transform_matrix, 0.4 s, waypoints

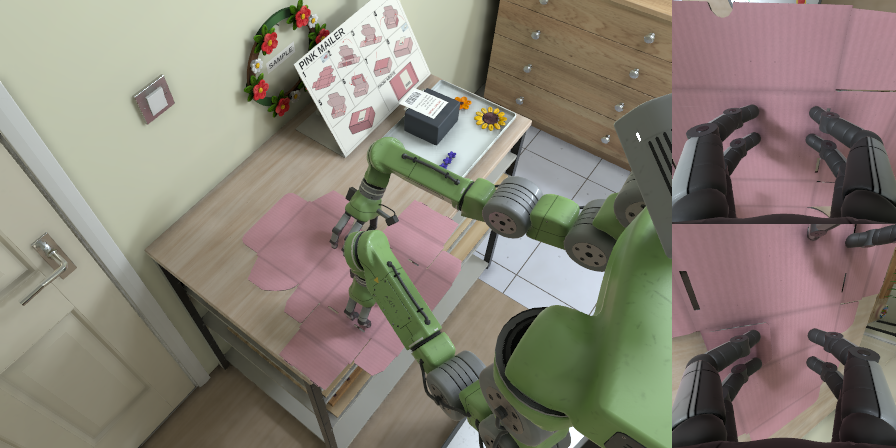R 621 -36 42, 6 53 -84, -2 85 53, 52, tips 19 -33 146, 18 35 147, -18 35 147, -18 -36 147. L 481 60 18, 0 0 -100, -1 100 0, 55, tips 18 36 147, 18 -36 147, -18 -36 147, -18 35 146. Base. Camera 71 533 1265, 41 -40 -82, -77 -63 -8
right matrix: -0.998 -0.021 0.059 0.621 0.014 0.846 0.533 -0.036 -0.061 0.533 -0.844 0.042; gripper: 0.052; thumb: 0.019 -0.033 0.146; index: 0.018 0.035 0.147; middle: -0.018 0.035 0.147; ring: -0.018 -0.036 0.147
left matrix: -1.000 -0.009 0.004 0.481 -0.009 1.000 -0.005 0.060 -0.004 -0.005 -1.000 0.018; gripper: 0.055; thumb: 0.018 0.036 0.147; index: 0.018 -0.036 0.147; middle: -0.018 -0.036 0.147; ring: -0.018 0.035 0.146
base: 0.000 0.000 0.000

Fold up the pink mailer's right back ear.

right matrix: -0.998 -0.020 0.060 0.619 0.015 0.845 0.535 -0.064 -0.061 0.535 -0.843 0.082; gripper: 0.055; thumb: 0.019 -0.036 0.147; ring: -0.018 -0.035 0.147
left matrix: -1.000 -0.009 0.004 0.479 -0.009 1.000 0.002 0.061 -0.004 0.002 -1.000 0.014; thumb: 0.018 0.035 0.147; index: 0.018 -0.036 0.146; middle: -0.018 -0.036 0.146; ring: -0.018 0.037 0.147
